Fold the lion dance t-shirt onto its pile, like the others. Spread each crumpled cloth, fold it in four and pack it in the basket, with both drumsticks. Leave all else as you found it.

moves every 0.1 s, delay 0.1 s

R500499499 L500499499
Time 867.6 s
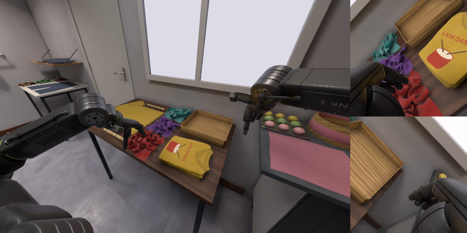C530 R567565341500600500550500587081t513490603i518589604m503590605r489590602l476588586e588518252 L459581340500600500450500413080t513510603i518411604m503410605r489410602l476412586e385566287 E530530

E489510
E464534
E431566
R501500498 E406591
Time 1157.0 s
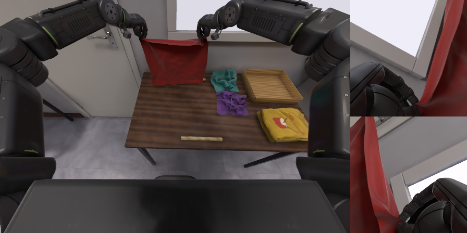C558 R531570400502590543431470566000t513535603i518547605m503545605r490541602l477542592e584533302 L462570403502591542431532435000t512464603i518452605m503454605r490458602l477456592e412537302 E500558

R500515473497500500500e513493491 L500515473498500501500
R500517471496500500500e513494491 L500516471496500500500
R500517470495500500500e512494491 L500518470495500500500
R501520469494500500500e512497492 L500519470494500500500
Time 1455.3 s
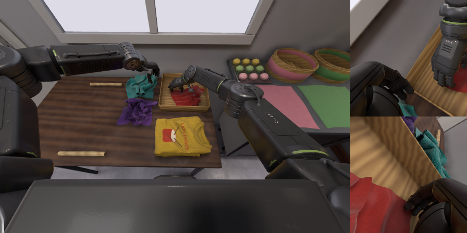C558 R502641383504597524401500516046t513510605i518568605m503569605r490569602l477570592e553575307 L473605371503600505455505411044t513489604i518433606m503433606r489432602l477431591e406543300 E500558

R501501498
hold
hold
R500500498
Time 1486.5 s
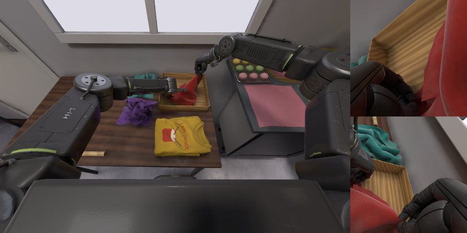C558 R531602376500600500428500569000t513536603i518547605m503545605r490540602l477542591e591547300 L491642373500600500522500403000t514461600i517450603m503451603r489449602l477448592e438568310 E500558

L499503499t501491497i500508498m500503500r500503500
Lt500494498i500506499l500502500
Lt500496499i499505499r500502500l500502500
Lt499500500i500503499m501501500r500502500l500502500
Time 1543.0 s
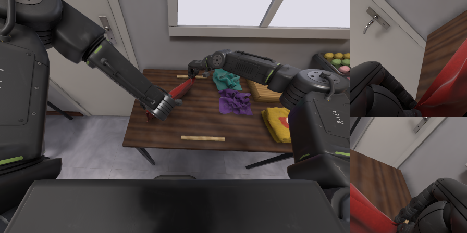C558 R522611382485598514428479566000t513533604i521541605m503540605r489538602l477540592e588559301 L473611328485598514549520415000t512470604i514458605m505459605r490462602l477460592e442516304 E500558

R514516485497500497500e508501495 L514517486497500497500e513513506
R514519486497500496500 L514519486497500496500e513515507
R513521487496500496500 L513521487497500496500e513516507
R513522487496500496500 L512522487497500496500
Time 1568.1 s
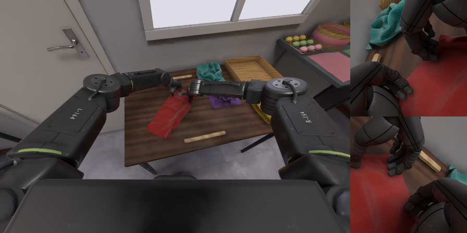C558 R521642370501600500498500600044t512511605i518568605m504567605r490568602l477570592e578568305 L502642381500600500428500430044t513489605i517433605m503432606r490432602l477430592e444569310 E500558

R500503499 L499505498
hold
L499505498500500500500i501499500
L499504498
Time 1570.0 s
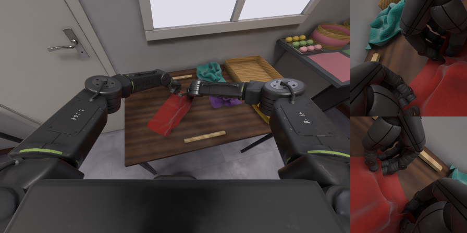C558 R521643371500600501498499600000t514539599i518549604m503551604r490549602l476551592e577569305 L502643381501600500428501430002t514466602i518452604m503450604r490452603l477450592e444570310 E500558

Rt500501501i500494499m500497500r500498500 L498502498t500499500i500503500m500501501r500501500
Rt500497502i500496500m500498500r500498500l500498500 Lt500501501i500502500r500502500l500502500
Rt500496502i500497500r500498500l500498500 Lt500502501i500501500
Rt500496502r500498500l501498500 Lt500503501r500502500l500502500
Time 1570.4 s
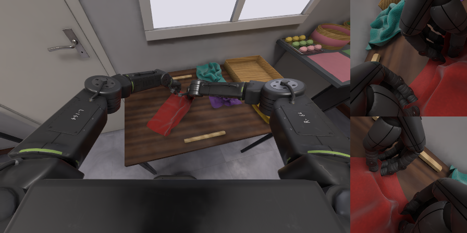C558 R521643371500600501498499600000t513536602i518549605m503550604r490546602l476548592e577569305 L502643381501600501428501430001t513466602i518453604m503452604r490454603l477453592e444570310 E500558

Rt500496502i500499500r500498500 L498503499t500503501
Rt499496501m500499501l500499500 Lt500503501i500500501l500501500
Rl500499500 Lt500503501i500499501m500499501
Rr500499500 L498504498t499503501
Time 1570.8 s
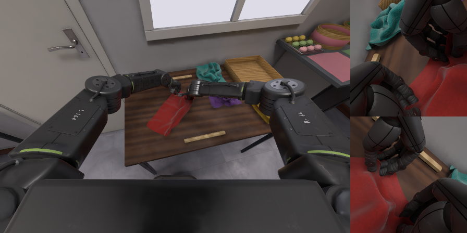C558 R521643371500600501498499600004t513532603i518549605m503549605r490544602l477546592e577569305 L502643381501600501428501430003t513468603i518453605m503452604r490456603l477454592e444570310 E500558

Rt500498501l500499500 L498504498m500500501r500501500l500501500
hold
L498503498t500502501
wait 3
Rl500499500 Lr500501500
Ll500501500
hold
R501502498
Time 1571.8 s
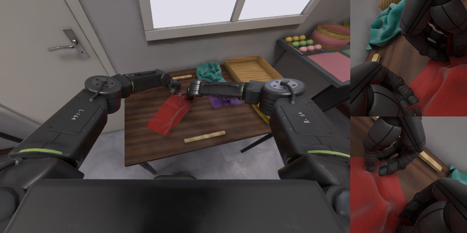C558 R521643371500600501498499600005t513531604i518549605m503548605r490544602l477544592e577569305 L502643381501600501428501430004t513469604i518453605m503452605r490457603l477456592e444570310 E500558

hold
hold
Ri500499500r500499500
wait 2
R500503499
Rt500501500i500498500m500499500 Lt499500500i500501500m500501500
R500502499t500507498i499495499m500497499 L498503498t500494498i500504499m500502499
Rt501514495i499491497m500496498 L498502498t501487495i499507497m500504498
Rt502518492i499488495m501494497r500499500l500499500 Lt502483493i499509496m500505498
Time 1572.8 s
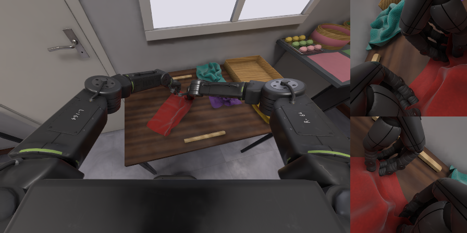C558 R521643371500600501498499600001t513534603i518548605m503547605r490543602l477544592e577569305 L502643381501600501428501430001t513467603i518454605m503453605r490457603l477456592e444570310 E500558

R501501498
R501501498
Li500510497
Ri499489496 Lm501505498
Lt502485493r500501500
Lt502484493l500501500
Li498510496
Lm500506498
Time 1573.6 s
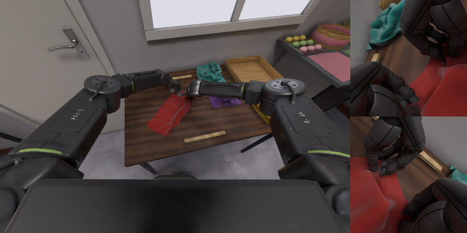C558 R521643371500600501498499600000t513537602i517547605m504546604r490542602l477543592e577568305 L502643381501600501428501430000t513466603i518454605m504454605r490458603l477457592e444570310 E500558

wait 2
R501497498 L498498499r500501500l500501500
R501492498 L497492499
R502485497500501500500 L496485498501500500500
R501478497501501500500t502514494 L496479497
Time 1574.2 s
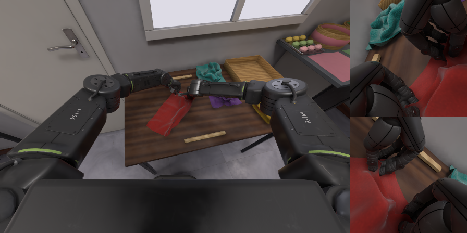C558 R521642370500600500498500600000t513537602i517547605m504546604r490542602l477543592e578568304 L502642381501600500428501430000t513465603i517454605m504454605r490459603l477458592e444569310 E500558

R500474494502501499500 L495474495502500500500t502484493
R500472493503500498500 L494472494503500500500
R498473491503500498500 L494472492504500499500
R496474490504500498500r500499500l500499500e504486501 L494473490504500498500
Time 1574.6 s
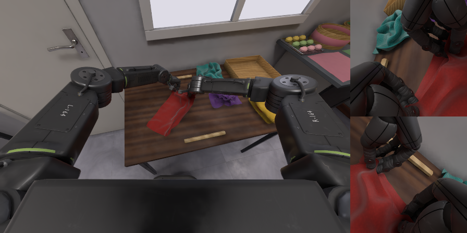C558 R521635369501600503498497600000t513537603i517547605m504546604r490542602l477543592e580565304 L501635380501600503428503430000t512465603i517454605m504454605r490459603l477458592e439564311 E500558

R495477490504500498500m500495498 L493476489504500498500e482473500
R494480490504500498500 L494479488503500498500e483476498
R495485492 L495485490
L497491493501500499500
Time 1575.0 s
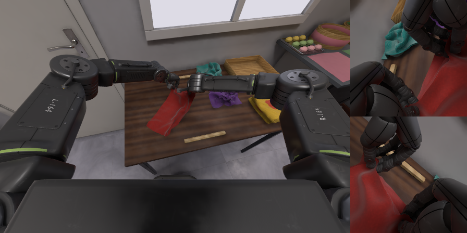C558 R520628367503600507498493600000t513537603i517547605m504546605r490541602l477542592e582561304 L499628377503600507428507431000t512465603i517454605m504454605r490459603l477458592e433555311 E500558

hold
hold
hold
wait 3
R501500499
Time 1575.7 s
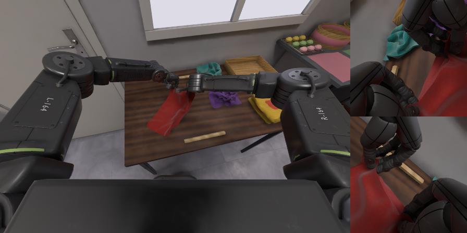C558 R519627366504600507498493600000t513537603i517547605m504546605r490541602l477542592e582560304 L499627376504600507428508431000t512465603i517454605m504454605r490459603l477458592e431553310 E500558

R501500499500500499500
hold
hold
Li500511495
hold
hold
Rt502515493 Lt502484493i498511496
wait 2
Lm500506497
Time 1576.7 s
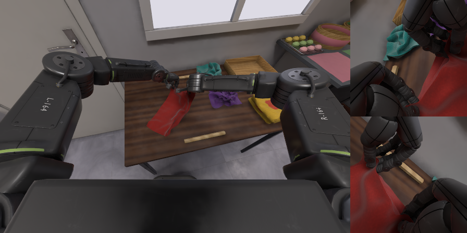C558 R520627366504600507498493600000t513537603i517547605m504546605r490541602l477542592e582560304 L499627376504600507428508431000t512465603i517454605m504454605r490459603l477458592e431553310 E500558

hold
R499497496 L498497496501500500500
R497493494501500500500 L497493493502500499500r500501500
R495489490502500499500 L495489490
R493487488503500499500m500495498 L494486487503500498500
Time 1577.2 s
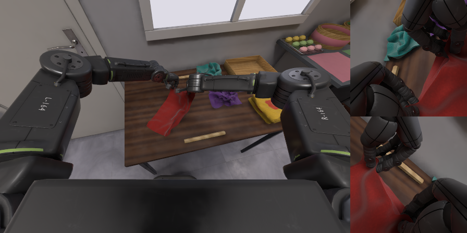C558 R519626365504600508498492600000t513537603i517547605m504546605r490541602l477542592e582560304 L498626375504600508429509431000t512465603i517454605m503455605r490460603l477458592e430552310 E500558

R491486485503499498500 L492485484
R490485483503499498500 L492485482503500498500
R489485481503500498500i500488496 L490486479503500498500
R487486479504500498500 L489487478504500498500
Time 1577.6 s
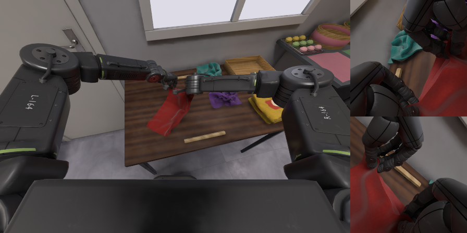C558 R517622361506599511497489599000t513537603i517547605m504546605r490541602l477542592e582558304 L496622372506599511429512431000t512465603i517454605m503455605r490460603l477458592e425548309 E500558

R486487477504500498500e492492504 L488488475504500498500
R485489475504500498500i498489495m500494498r500499500e488485506 L487490473504500498500
R485491473504500498500l500499500e486479506 L486491472504500497500
R484492471504500498500e482478508 L485493471504500497500
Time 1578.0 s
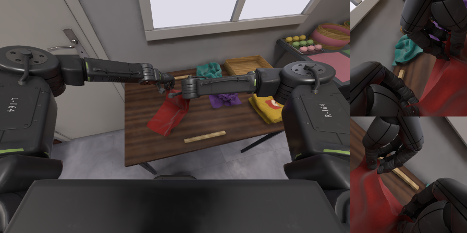C558 R513618355508599515497485599000t513536603i519546605m504545605r490540602l477542592e581556305 L493618365508598516429517431000t512465603i517454605m503455605r490460603l477458592e416547306 E500558

R484494470504500497500e478478508 L485494470504500497500
R484497470504500497500e474478508 L484497470504500498500
R484501470504500497500e468475508 L484501470504501498500
R483504471504500498500e460470507 L484505471504500498500
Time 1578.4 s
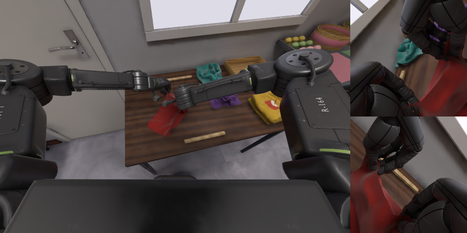C558 R508617346510597520497481598000t513536603i518546605m503545605r490540602l477541592e575550308 L488617357510597520430522432000t512465603i517454605m503455605r490460603l477458592e406551301 E500558

R484508471504500497500e453467506 L485508472504500497500
R485510473504500497500e449469504 L485511473504500498500
R487512474504500497500e445472501 L486512474504500498500
R488513476504500498500e447478499 L487514476504500498500
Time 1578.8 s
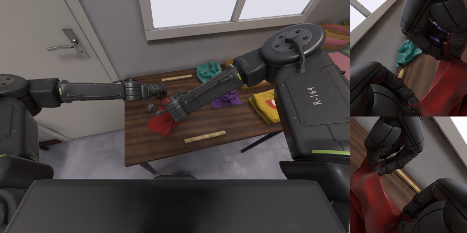C558 R503619338513596524496476597000t513536603i518546605m503545605r490540602l477541592e562540310 L483619349513596524430526433000t512465603i517454605m503455605r490460603l477458592e398556294 E500558

R489514478503500498500e450484497 L488515478503500498500
R490514481503500498500e452489495 L490515480503500498500
R492515483e456493494 L491515483503500499500
R493515484502501498500e460497494 L493515484503501499500
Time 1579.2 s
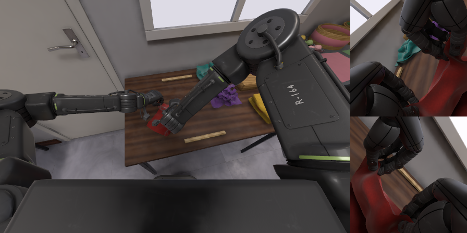C558 R500623333514595527495473596000t513536603i518546605m503545605r490540602l477541592e547534310 L480623343515595527431530434000t512465603i517454605m503455605r490460603l477458592e392562289 E500558

R494514486502500499500e465500494 L493514487
R495512488502500499500e470502494 L495514488502501499500
R496509492e480502496 L497510491501500499500
R498505495e487503497
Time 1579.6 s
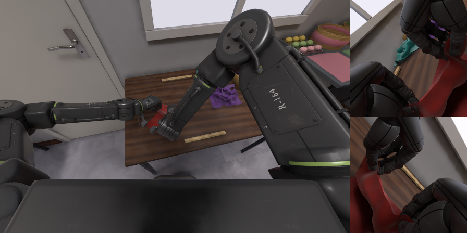C558 R497628328516594530495471595000t513536603i518546605m503545605r490540602l477541592e536533308 L478628339516594530431533435000t512465603i517454605m503455605r490460603l477458592e389567284 E500558

hold
hold
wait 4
L501500500
hold
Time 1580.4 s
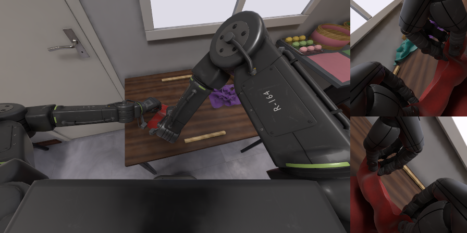C558 R497629327516594530495470595000t513536603i518546605m503545605r490540602l477541592e532534307 L477629338517594530431533435000t512465603i517454605m503455605r490460603l477458592e389568283 E500558

L502500500
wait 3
R499504496499501501500 L499503497499500501500
R498509494497501502500e506512504 L498507494497500502500
R497514491494501503500e513519507 L496511492494500504500
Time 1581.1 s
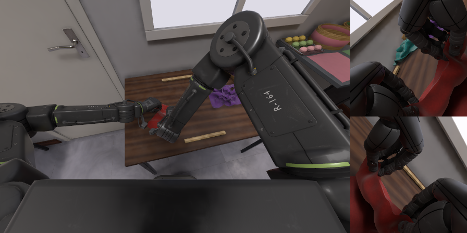C558 R497629327516594530495471595000t513536603i518546605m503545605r490540602l477541592e533534307 L477629338517594530431533435000t512465603i517454605m503455605r490460603l477458592e389569283 E500558

R496516490492500504500e517523508 L495514491492500505500
R497516490491500505500e520522508 L496514491491500505500
R497515491491500505500e521522507 L496514491490500505500
R498513492491500506500e522518506 L497512492490500505500
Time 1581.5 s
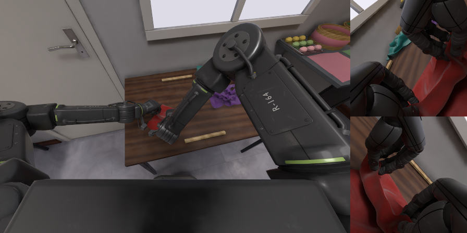C558 R495633325513596523497477597000t513536603i518546605m503545605r490540602l477541592e536540309 L476633336513596524430526433000t512465603i517454605m503455605r490460603l477458592e390567285 E500558

R498511494491500506500e522515505 L498510494490500506500
R498508496492500505500e521514504 L499508496491500505500
R500506497493500504500e519512503 L499505497493500505500
R500503498495500503500e514508502 L500503498
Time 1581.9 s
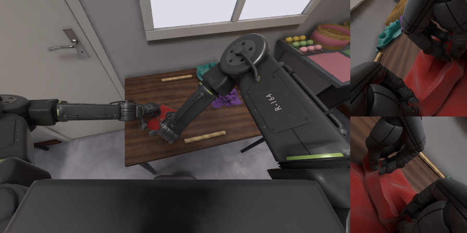C558 R494637323508599514498486599000t513536603i518546605m503545605r490540602l477541592e543545311 L475637334507599514429515431000t512465603i517454605m503455605r490460603l477458592e392564288 E500558

L500501498
hold
hold
hold
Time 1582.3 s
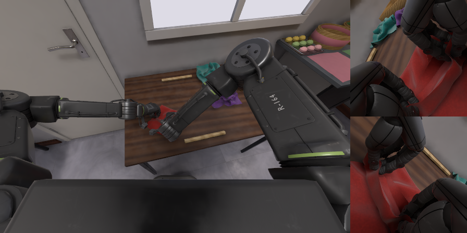C558 R494638322505599510498491600000t513536603i518546605m503545605r490540602l477541592e546547311 L474638333505599510429510431000t512465603i517454605m503455605r490460603l477458592e393563289 E500558

hold
hold
hold
R502500499
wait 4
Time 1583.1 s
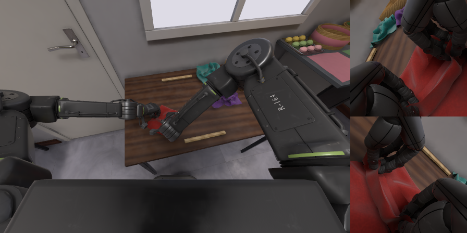C558 R494638322505599509498491600000t513536603i518546605m503545605r490540602l477541592e546547311 L474638333505599510429510431000t512465603i517454605m503455605r490460603l477458592e393563289 E500558

R500500499498500501500 L500500498498500501500r500499500
R499500498497500501500t501506497i499497498m500502499r499507501l499506501 L500500497497500501500t502493497i500503498m500498499r499493501l498494501
R499500497496499502500t500488501i499511500m500514500r499516501l498517502 L500501497495500502500t501511501i500489500m500486500r499481501l497483502
R499500496495499503500t499475502i499519500m500519500r499524500l499524500 L500501496495500502500t500523501i500480500m500482500r499472501l499476500
R499500495495499503500t500472502i500520500r500522499l501522499 L499501496495500503500t500526501i500480500m500484500r500480500
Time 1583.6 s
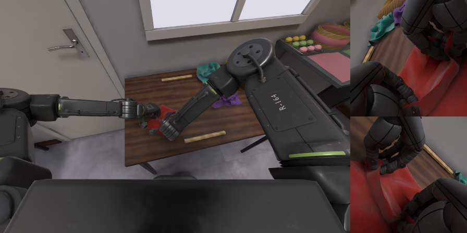C558 R494638322504600506498494600007t513532603i518551605m503553605r489550603l475552594e547547311 L474638332504600506429507430008t513469603i517449605m503447605r489448604l475447594e393562290 E500558

R498500495495500503500t500482501i500514500m500512500r501514499 L499501495495500503500t500517501i500486500m500488500r501491498
R498501495495500503500t500493500i500506500r501507499l502507499 L499500494495500503500i500494500r501496498l502493499
R498501495495500503500 L499500494495500503500i500498500
R498501494495500503500 L498500494495500503500
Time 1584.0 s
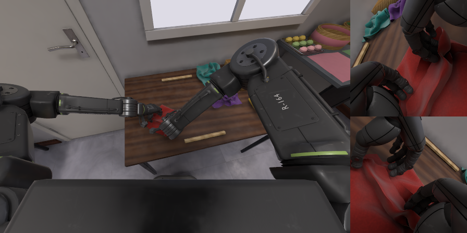C558 R493639320501600501498499600046t513510605i517569605m503568605r490569602l477570592e549547311 L473639331501600501428502430046t513490604i517431605m503432605r490433602l476431592e394560291 E500558

R498500494495500503500e509508500 L498500494495500503500
R497500493495500503500e512511500 L498500494495500503500e505488506
R498500493495500503500e514514499 L498501493494500503500
R498501493495500503500 L498500493494500503500
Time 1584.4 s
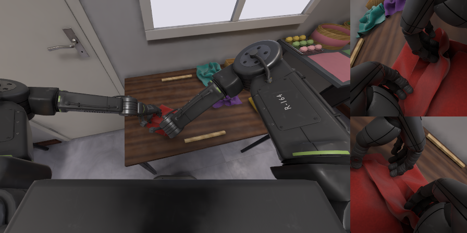C558 R492639318498600496498504600046t513510605i517569605m503568605r490569602l477571592e551548311 L472639329498600496428496430046t513491605i518431605m503432605r490431602l477429592e395557292 E500558

R498501493495500503500 L497500492495500503500
hold
L499500496498500501500
hold
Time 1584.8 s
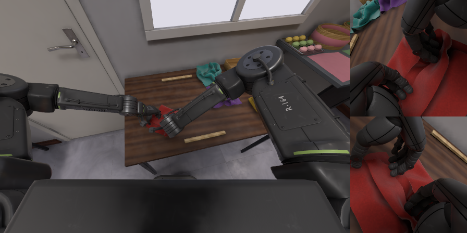C558 R491639317496600491497508600046t513510605i517569605m503568605r490569602l477571592e554551311 L471639327495600491429491431046t513491605i518431605m503432605r490431602l477429592e396554293 E500558

hold
hold
hold
R499500495498500501500 L499500495499500501500
R497500492497500502500 L497500492497500502500
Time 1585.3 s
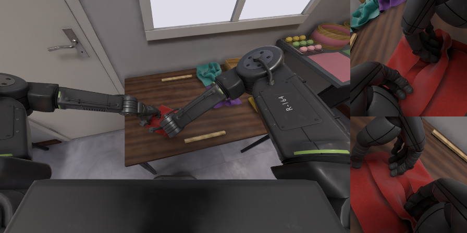C558 R491639316495599491497509600046t513510605i517569605m503568605r490569602l477571592e554551311 L471639327495599490429490431046t513491605i518431605m503432605r490431602l477429592e396554294 E500558

R495501489496500502500 L495500489496500503500
R495501488496500502500 L494500488
R494501487497500502500 L494500487497500502500
R494500487 L494501486e493505493
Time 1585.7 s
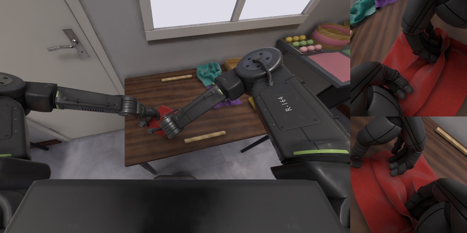C558 R489640313493599487497513599046t513510605i517569605m503568605r490569602l477571592e554552311 L470639324493599487429486431046t513491605i518431605m503432605r490431602l477429592e396553293 E500558

R494500486 L494500486e491507491
R494500486499500501500 L494500486e490507490
R494500487 L494500487e492506491
R494500487 L494500487499500501500e492503492
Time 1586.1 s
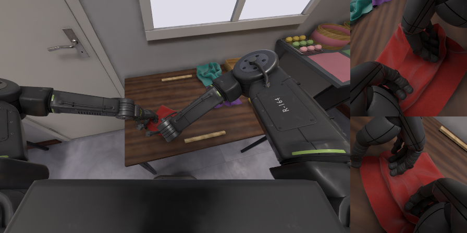C558 R487640310492599486497514599046t513510605i517569605m503568605r490569602l477571592e553553312 L468640321492599486429485431046t513491605i518431605m503432605r490431602l477429592e393554291 E500558

R494500487 L494500487
R494500487 L494500487
R494500486 L495499487
R494500486 L494500486
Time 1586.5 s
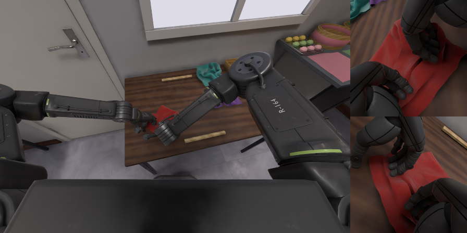C558 R485640306492599485497515599046t513510605i517569605m503568605r490569602l477571592e550554311 L465640317491599485429484431046t513491605i518431605m503432605r490431602l477429592e391555288 E500558

R494500486e490500500 L494500486
R494499487e489502499 L494500487
Re494500500 L496499490
hold
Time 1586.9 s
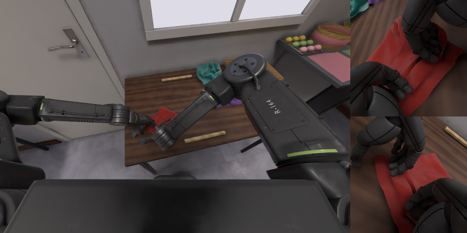C558 R483640302492599485497515599047t513510605i517569605m503569605r490569602l477571592e547555311 L463640313491599485429483431046t513491605i518431605m503432605r490431602l477429592e388556285 E500558

hold
hold
hold
R499492497499500500500 L500492497
R499485496 L500485497
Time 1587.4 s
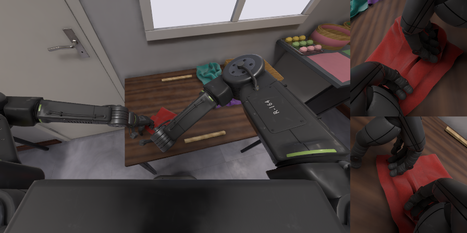C558 R482640301492599485497515599047t513510605i517569605m503569605r490569602l477571592e547556311 L463640312491598485429483431046t513491605i518431605m503432605r490431602l477429592e387556284 E500558

R501477501500500500500 L502477501500500499500
R506474507501500499500e509478501 L506474508501500499500e497491498
R512476519502500499500e514476500 L512475518502500498500e506486510
R516480527503500499500 L516479527
